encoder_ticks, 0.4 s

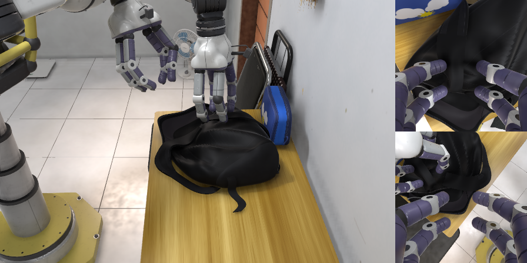R joints 114 -9 -92 89 -92 100 33, 608 163 185, 45 -21 -87, -45 -89 -1, 45, tips 30 -35 235, 29 35 234, -29 35 234, -29 -35 235. L joints 110 36 -106 94 -78 71 -31, 794 208 91, 18 -17 -97, 6 -98 18, 58, tips 29 42 234, 29 -42 235, -29 -42 235, -29 42 235. Torso joints 449. Camera 1090 -690 741, -30 73 -61, 93 38 0
3342,1941,997,3065,996,3191,2423,45,30,-35,235,29,35,234,-29,35,234,-29,-35,235,3300,2461,843,3116,1165,2856,1701,58,29,42,234,29,-42,235,-29,-42,235,-29,42,235,449

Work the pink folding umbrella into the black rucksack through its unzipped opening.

3342,1941,997,3065,996,3191,2423,45,30,-35,235,29,35,234,-29,35,234,-29,-36,235,3310,2467,851,3113,1175,2872,1692,57,29,42,235,29,-41,235,-29,-42,235,-29,41,235,449
